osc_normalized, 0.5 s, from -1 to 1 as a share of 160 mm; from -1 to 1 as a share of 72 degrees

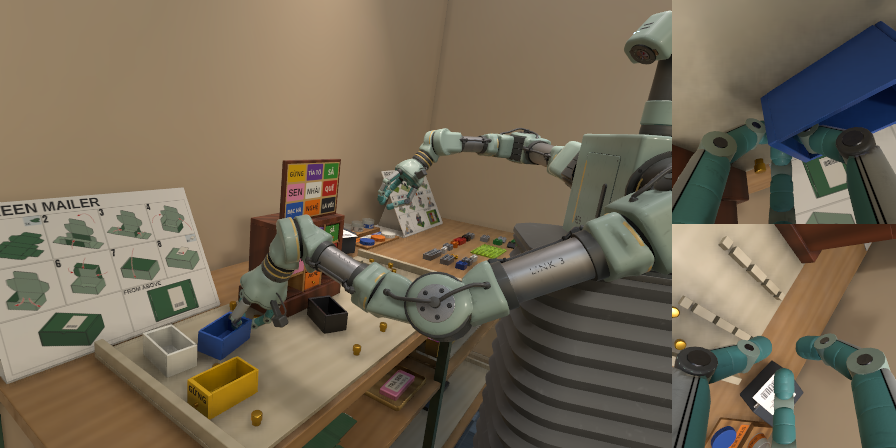R 523 -386 237, 55 31 -77, 83 -25 49, 24, tips 0 -20 146, 17 10 147, -17 10 146. L 730 126 41, 49 -12 -86, 24 97 -1, 2, tips 0 11 147, 6 -7 146, -5 -5 145. Base. Camera 388 837 456, 22 -95 -24, -97 -24 9

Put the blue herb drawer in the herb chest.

[0.000, 0.000, 0.000, 0.000, 0.000, 0.000, 0.66, 0.000, 0.000, 0.000, 0.000, 0.000, 0.000, 0.000, 0.000, 0.000, -0.031, -0.010, 0.175, 0.010, 0.012, -0.031, 0.70, 0.000, 0.000, 0.000, 0.000, 0.003, -0.004, -0.012, 0.007, 0.008, 0.000, 0.000, 0.000]
